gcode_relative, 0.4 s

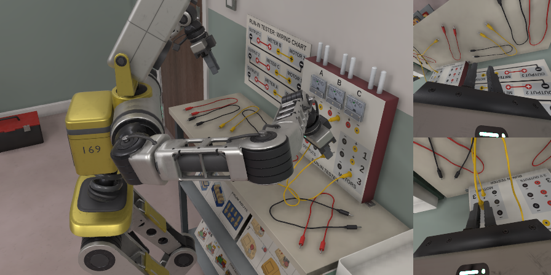R 547 -86 174, 54 17 -82, -29 96 0, 10. L 312 387 244, 44 -15 -88, 31 95 0, 23. Base. Camera 111 -972 798, 10 85 -52, 99 -13 -1

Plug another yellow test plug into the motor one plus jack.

T1 G91 G1 X53.4 Y16.6 Z-7.3 A0.0 B0.0 C0.0 S0.0
